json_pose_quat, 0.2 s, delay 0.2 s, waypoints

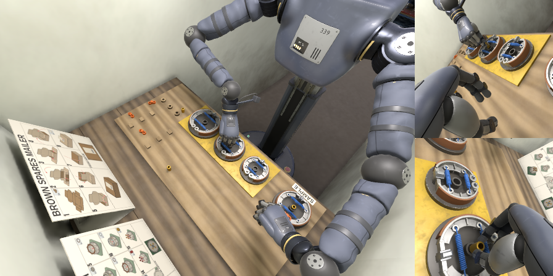R 406 -26 77, 0 0 -100, 64 77 0, 4, tips 15 32 124, 16 58 125, 7 45 63, -10 43 56, -22 42 51. L 565 272 144, 1 -24 -97, 44 87 -21, 31, tips 15 -24 124, 24 -70 125, 7 -70 126, -10 -40 66, -22 -39 60. Base. Camera 806 240 800, -39 -40 -83, -75 66 3
{"right": {"position": [0.406, -0.026, 0.077], "rotation": [0.000, 0.340, 0.940, 0.001], "gripper": 0.004, "thumb": [0.015, 0.032, 0.124], "index": [0.016, 0.058, 0.125], "middle": [0.007, 0.045, 0.063], "ring": [-0.010, 0.043, 0.056], "little": [-0.022, 0.042, 0.051]}, "left": {"position": [0.565, 0.272, 0.144], "rotation": [0.034, 0.224, 0.967, -0.117], "gripper": 0.031, "thumb": [0.015, -0.024, 0.124], "index": [0.024, -0.070, 0.125], "middle": [0.007, -0.070, 0.126], "ring": [-0.010, -0.040, 0.066], "little": [-0.022, -0.039, 0.060]}, "base": [0.000, 0.000, 0.000]}

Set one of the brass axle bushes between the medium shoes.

{"right": {"position": [0.406, -0.026, 0.071], "rotation": [-0.001, 0.343, 0.939, 0.001], "gripper": 0.000, "thumb": [0.016, 0.046, 0.119], "index": [0.018, 0.045, 0.120], "ring": [-0.010, 0.043, 0.055], "little": [-0.021, 0.041, 0.051]}, "left": {"rotation": [0.035, 0.221, 0.968, -0.115], "thumb": [0.016, -0.023, 0.124], "index": [0.024, -0.068, 0.125], "ring": [-0.010, -0.040, 0.065], "little": [-0.021, -0.039, 0.060]}}
